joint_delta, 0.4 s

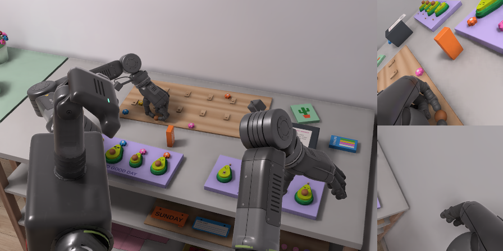R joints 122 40 -69 97 -100 103 -126, 518 -176 328, 0 0 -100, 100 0 0, 96, tips 15 -12 123, 21 106 124, 4 106 125, -13 107 122, -28 104 102. L joints 132 116 -115 99 109 -76 -60, 305 542 6, 0 0 -100, -74 67 0, 6, tips 18 -32 106, 18 -61 108, 7 -44 67, -10 -41 59, -21 -39 54. Torso joints 181. Base. Camera 173 -760 1034, 14 76 -63, 98 -21 -3

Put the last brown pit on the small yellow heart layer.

L492491547516505471535494t500494497i501508496m500499496r500499497l500499498 B500500500
